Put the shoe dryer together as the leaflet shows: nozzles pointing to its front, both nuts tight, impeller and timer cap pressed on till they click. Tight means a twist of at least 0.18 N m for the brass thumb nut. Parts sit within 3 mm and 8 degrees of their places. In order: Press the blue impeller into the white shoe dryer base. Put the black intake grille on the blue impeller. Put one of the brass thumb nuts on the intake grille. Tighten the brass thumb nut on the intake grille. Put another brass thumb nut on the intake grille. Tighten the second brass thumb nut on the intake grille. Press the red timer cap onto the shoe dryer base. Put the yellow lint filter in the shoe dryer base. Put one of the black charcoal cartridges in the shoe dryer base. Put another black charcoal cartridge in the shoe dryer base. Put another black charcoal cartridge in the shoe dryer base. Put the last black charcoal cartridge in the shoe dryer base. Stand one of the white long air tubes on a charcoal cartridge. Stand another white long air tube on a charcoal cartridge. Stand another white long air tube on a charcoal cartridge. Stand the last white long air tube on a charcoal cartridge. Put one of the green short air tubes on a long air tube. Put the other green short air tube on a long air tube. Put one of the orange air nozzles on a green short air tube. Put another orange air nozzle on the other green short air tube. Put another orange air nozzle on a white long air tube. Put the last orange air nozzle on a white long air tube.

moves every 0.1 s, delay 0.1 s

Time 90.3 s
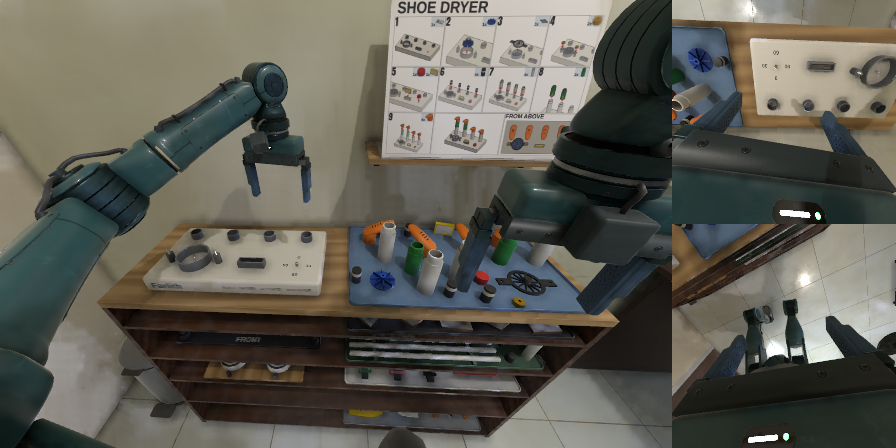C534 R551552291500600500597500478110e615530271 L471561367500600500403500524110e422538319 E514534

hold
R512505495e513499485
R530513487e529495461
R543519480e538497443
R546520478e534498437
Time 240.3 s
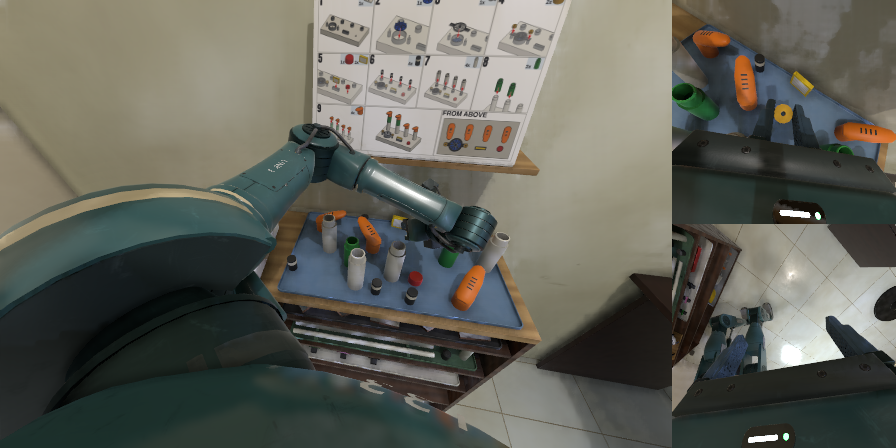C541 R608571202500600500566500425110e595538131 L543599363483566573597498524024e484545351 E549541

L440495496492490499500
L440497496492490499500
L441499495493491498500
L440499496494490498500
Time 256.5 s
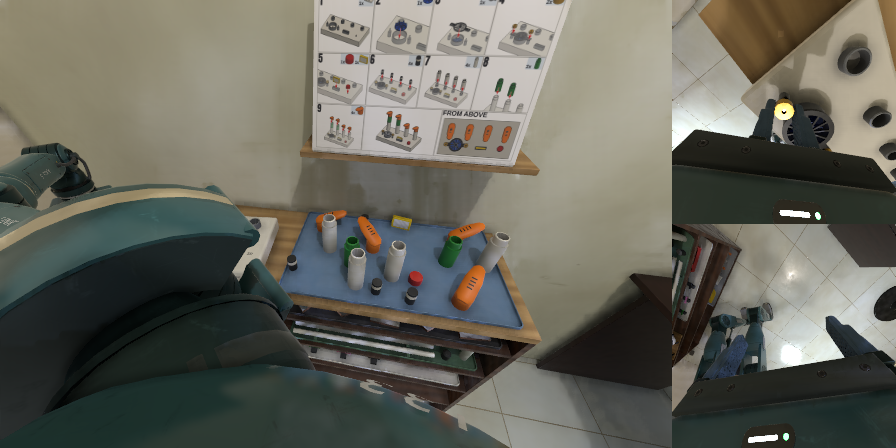C541 R608571202500600500566500425110e595538131 L353610364501600501592499540024e395546302 E549541

L500500501500557500500
L500500501501557500500
L501500501501558500500e499503498
L501500501500557500500
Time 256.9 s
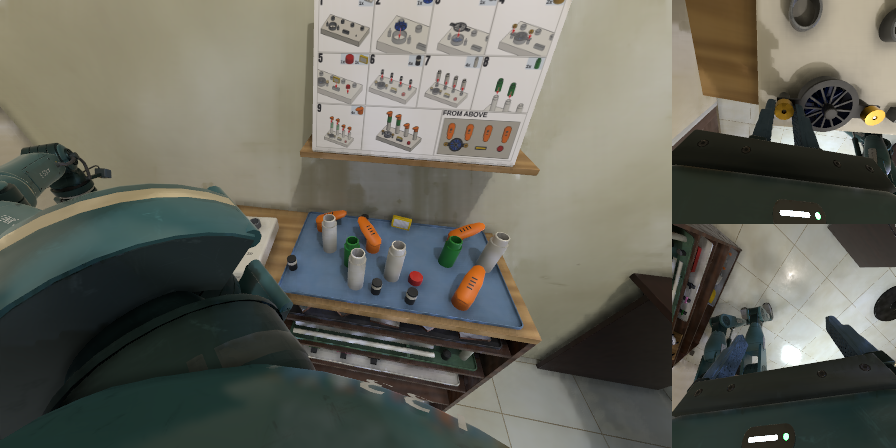C541 R608571202500600500566500425110e595538131 L353610364500600501592500460024e395545302 E549541

L501500501500558499500
L501500501500557499500
L501500500500557500500
L501500500500556500500e500503498
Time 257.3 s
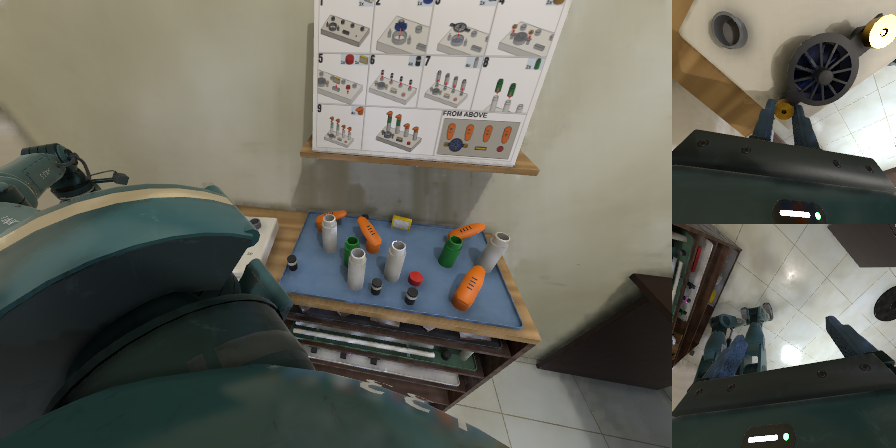C541 R608571202500600500566500425110e595538131 L353611364500600501533500406024e395545302 E549541

L501500500500557499500
L501500500500558499500
L501500500500558500500
L501500500500544500500
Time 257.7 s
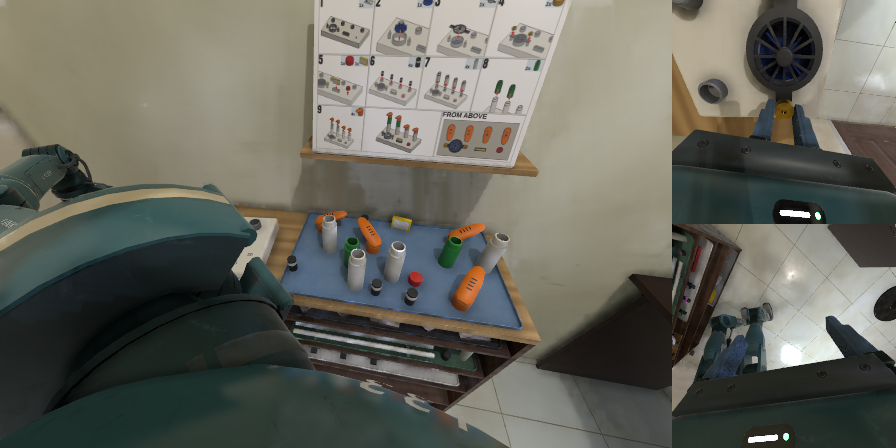C541 R608571202500600500566500425110e595538131 L353611364500600501452501412024e395546302 E549541

L501500500500522499500
hold
hold
hold
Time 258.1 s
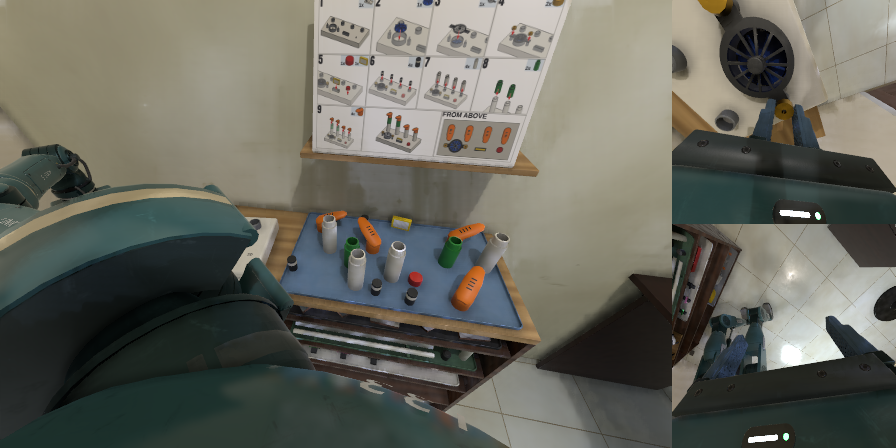C541 R608571202500600500566500425110e595538131 L353611364501600501429501430024e395546302 E549541

L501500500500500500515
L501500500500500500510
hold
hold
L499500499500487500500
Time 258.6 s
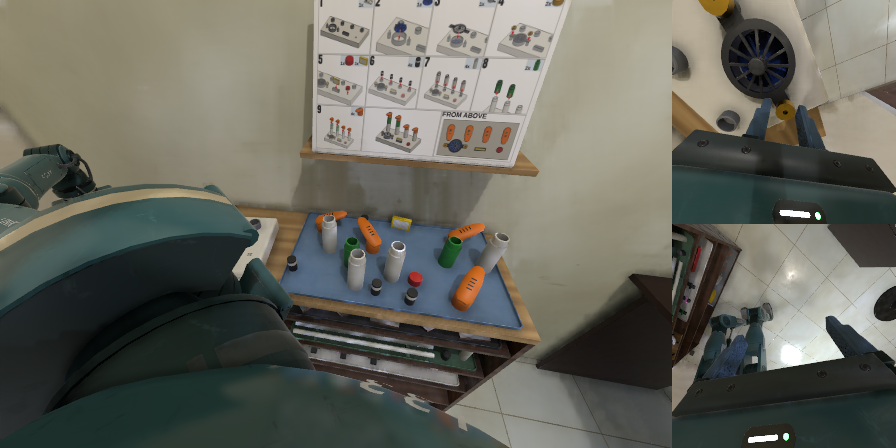C541 R608571202500600500566500425110e595538131 L354611364500600501428501430034e395546302 E549541

L499500500500466500500e500503501
L500500500500450500500
L501500500500444500500
L500500500500443500500
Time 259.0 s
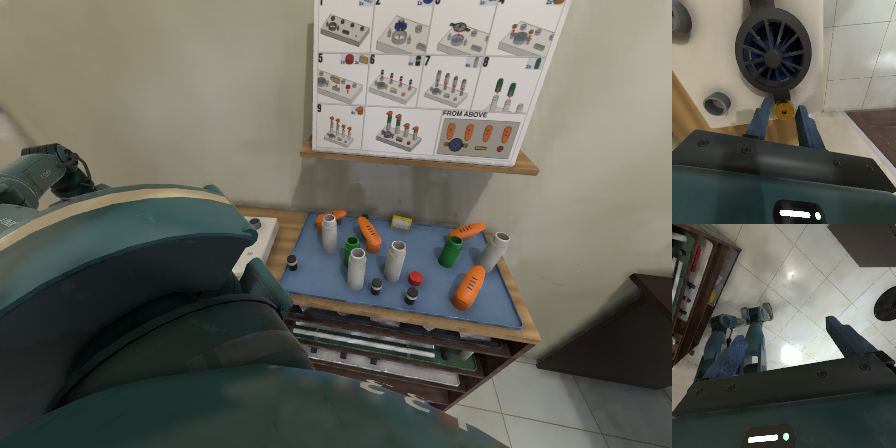C541 R608571202500600500566500425110e595538131 L354610364501600501473501404034e395546302 E549541

L499500500500443500500e501502499
L500500500500443500500
L500500500500443500500
L500500500500444500500
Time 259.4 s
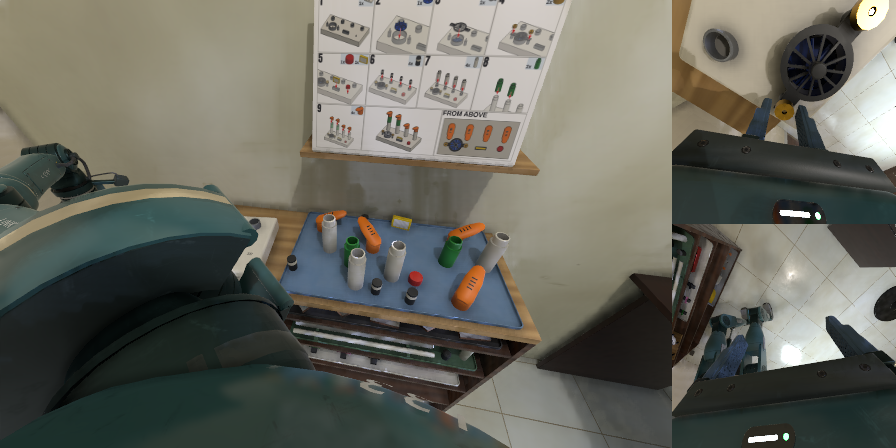C541 R608571202500600500566500425110e595538131 L353611364501600501552500415034e395546302 E549541

L500500500500444500500
L500500500500444500500e500501499
L500500500500443500500
L500500500500443500500
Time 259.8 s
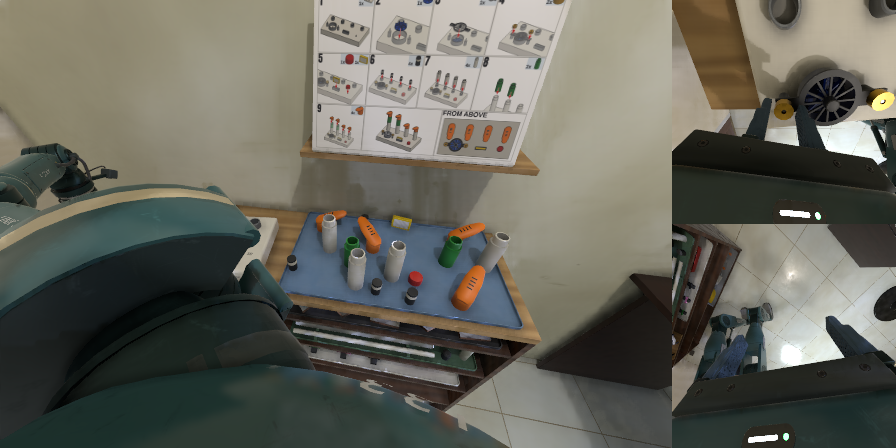C541 R608571202500600500566500425110e595538131 L353611364501600501595500470034e395546302 E549541

L500500500500443500500
L500500500500443500500e500501499
L500500500500443500500
L500500500500443500500
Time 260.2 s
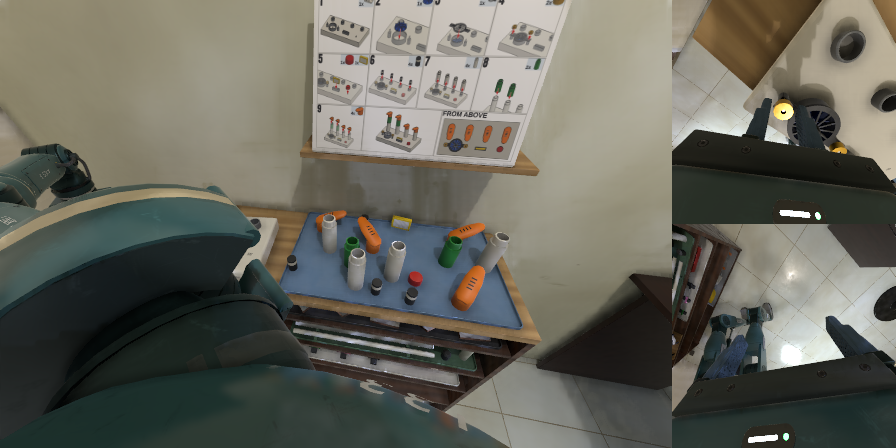C541 R608571202500600500566500425110e595538131 L353611364501600501587499550034e395546302 E549541

L500500500499444500500
L500500500499444500500e501501502
L500500500500443500500
L500500500500443500500
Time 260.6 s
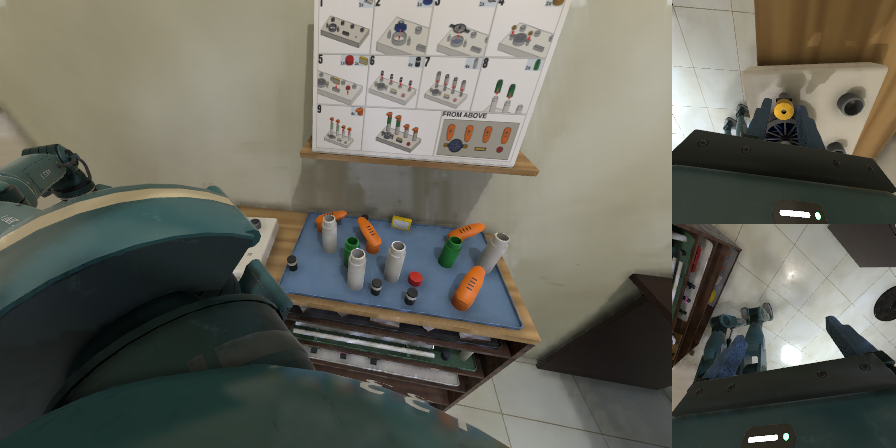C541 R608571202500600500566500425110e595538131 L353611364501600501523499597034e395546302 E549541

L500500500500443500500
L500500501500443500500e501501499
L500500500500443500500
L500500500500443500500
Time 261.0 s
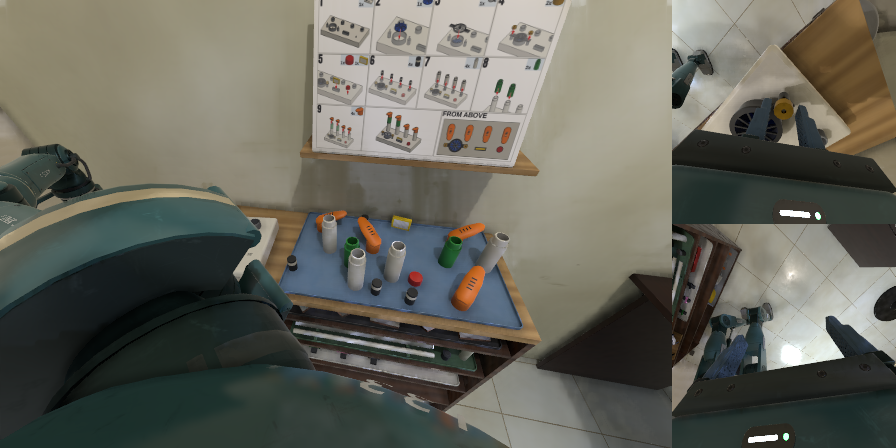C541 R608571202500600500566500425110e595538131 L353611364501600501436499577034e395546302 E549541

L500500500499443500500
L500500500500444500500
L500500499500443500500e499501499
L500500499500456500500
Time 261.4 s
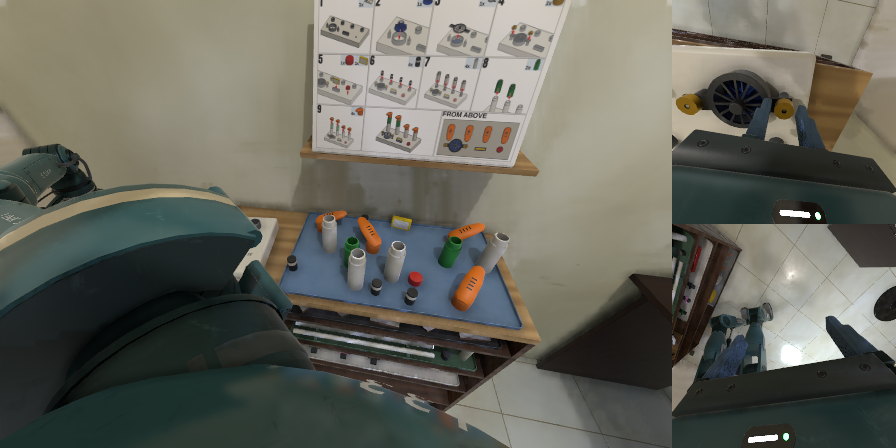C541 R608571202500600500566500425110e595538131 L353611364500600501401500515034e395545302 E549541

L500500500500477499500
L500500500
hold
L500500500500501500480
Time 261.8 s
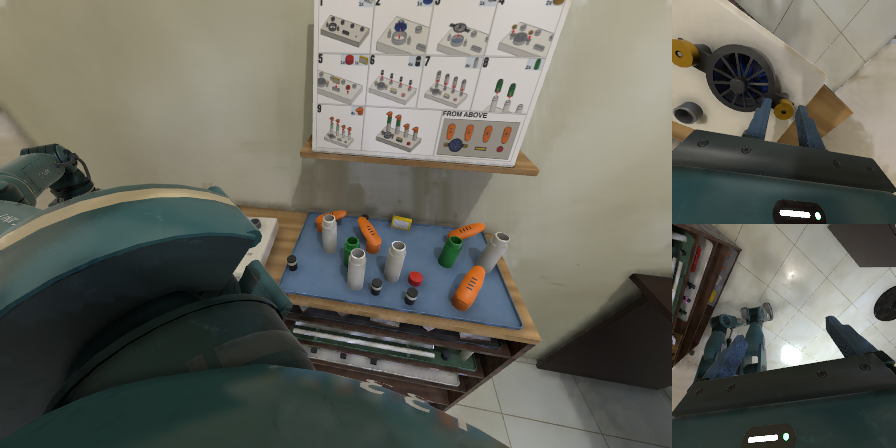C541 R608571202500600500566500425110e595538131 L353611364501600501403501475034e395545302 E549541

L500500500
hold
hold
hold
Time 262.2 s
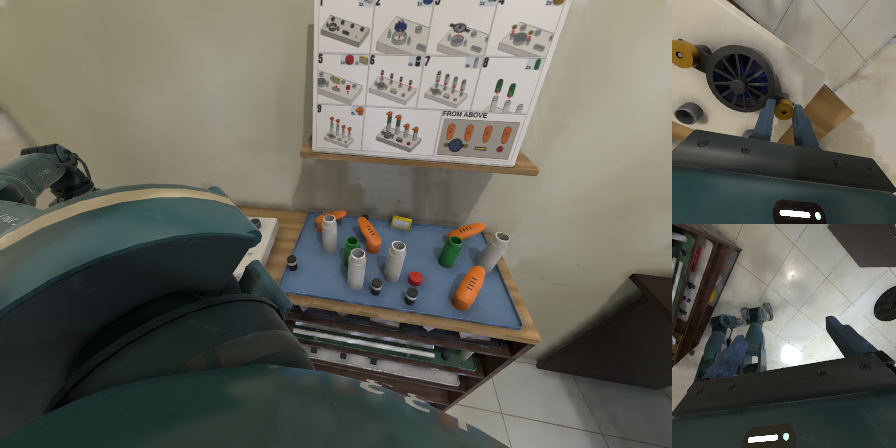C541 R608571202500600500566500425110e595538131 L353611364501600501403501475024e395545302 E549541

hold
L500500500500512500500
L500500500500534500500
L500500500500550500500
L500500501500556500500e501503500
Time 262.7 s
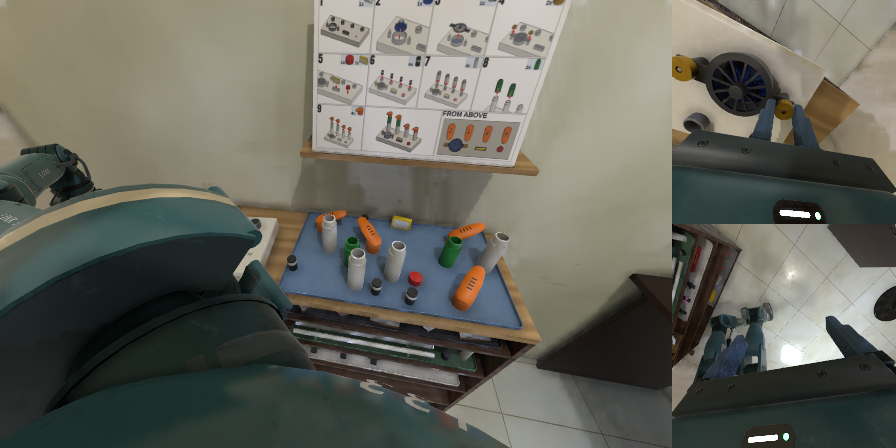C541 R608571202500600500566500425110e595538131 L353611364501600501400501497024e395545302 E549541

L500500501500557500500
L500500500501557500500
L500500500501557500500
L501500500500557500500
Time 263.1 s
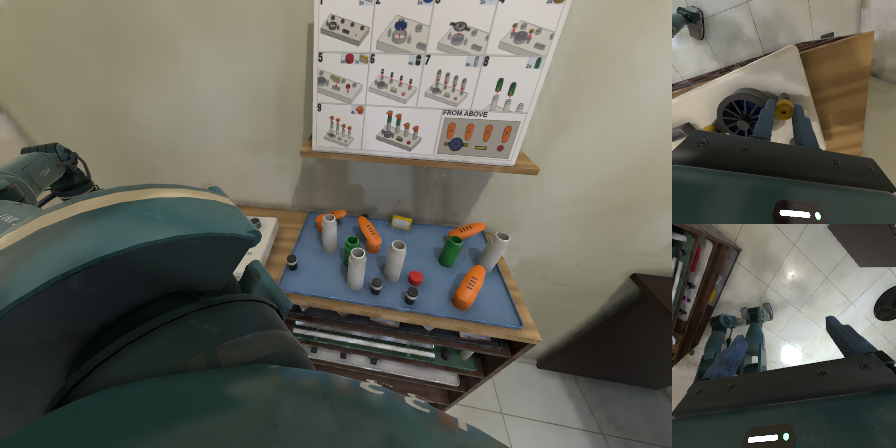C541 R608570202500600500566500425110e595538131 L353610364501600501436500577024e395545302 E549541

L501500500500557500500e500503500
L501500500500556500500
L501500500501557500500
L500500500500558499500
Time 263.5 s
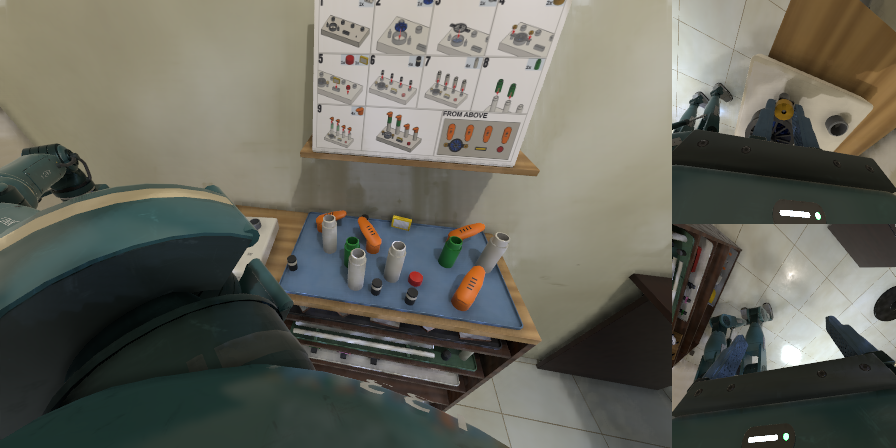C541 R608571202500600500566500425110e595538131 L353611364500600501503499600024e395546302 E549541

L501500500500557499500
L501500500500556500500e499503500
L501500500501556500500
L501500500501557500500
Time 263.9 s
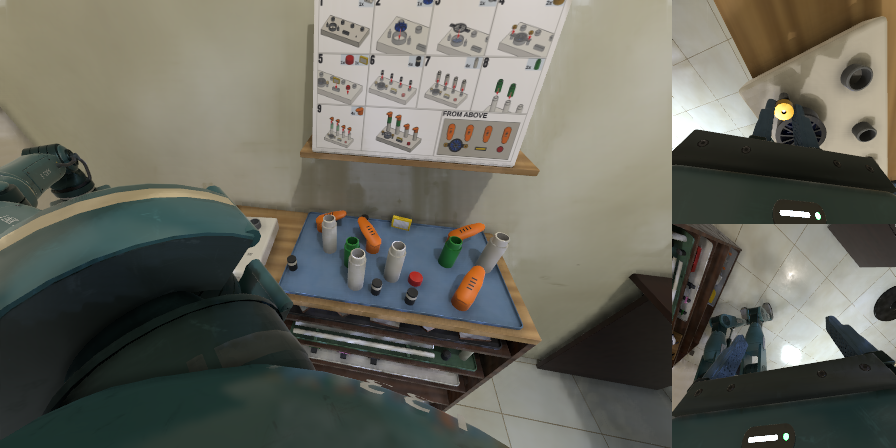C541 R608571202500600500566500425110e595538131 L353611364501600501575499566024e395546302 E549541

L501500500500557500500
L500500500500557499500
L500500500500557499500
L501500500500557500500e500502499
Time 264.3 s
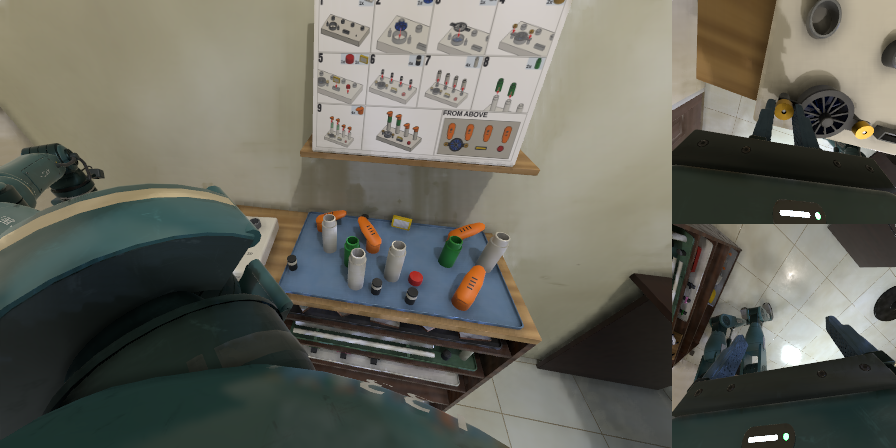C541 R608571202500600500566500425110e595538131 L353611364501600501599500490024e395545302 E549541

L501500500500557500500
L501500500500557500500
L500500500500557499500
L500500500500557499500e501503501
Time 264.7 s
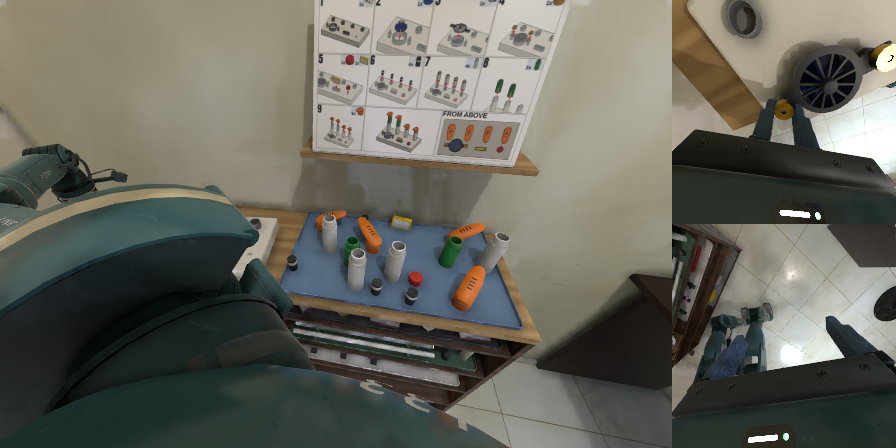C541 R608571202500600500566500425110e595538131 L353611364500600501551501414024e395546302 E549541

L500500500500557500500
L501500500500556500500
L501500500500556500500
L500500500500557500500
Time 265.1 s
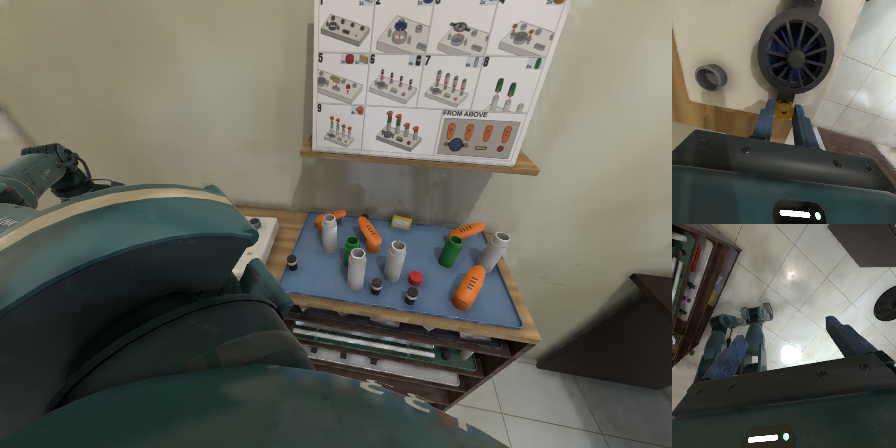C541 R608571202500600500566500425110e595538131 L353611364501600501482501402024e395546302 E549541

L500500500500544500500e500503501
L500500500500523500500
hold
hold
